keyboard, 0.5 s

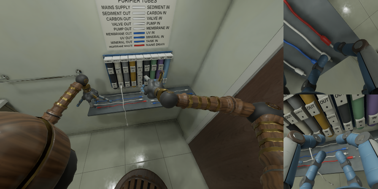R 42 426 550, -29 36 88, 45 87 -21, 40, tips 0 -30 179, 30 0 179, 0 30 179, -30 0 179. L -438 689 573, 0 100 0, 18 0 -98, 25, tips 0 22 179, 146 0 158, 0 -22 179, -146 0 158. Base. Head 15 44. Camera 1586, 0 70 72, 100 0 0

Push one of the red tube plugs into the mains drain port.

R> x1 L> d8 f38 w1
